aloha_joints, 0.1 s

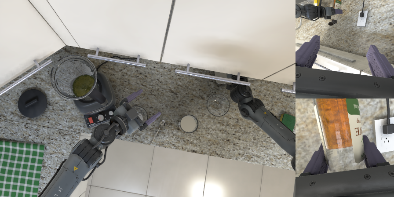R joints 36 48 -67 68 24 -34 76, 683 -496 179, 86 -39 -33, 41 91 -1, 63. L joints 100 35 -121 98 0 11 90, 582 -23 399, 28 -85 -44, 95 31 0, 94. Torso joints 756. Base. Camera 473 34 1386, 13 -6 -99, -35 -94 1
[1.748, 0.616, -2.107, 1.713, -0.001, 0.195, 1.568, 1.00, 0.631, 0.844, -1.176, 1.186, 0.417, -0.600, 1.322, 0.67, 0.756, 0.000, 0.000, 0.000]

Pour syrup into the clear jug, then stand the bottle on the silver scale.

[1.749, 0.616, -2.106, 1.712, -0.001, 0.195, 1.568, 1.00, 0.611, 0.783, -1.191, 1.019, 0.440, -0.491, 1.360, 0.61, 0.756, 0.000, 0.000, 0.000]
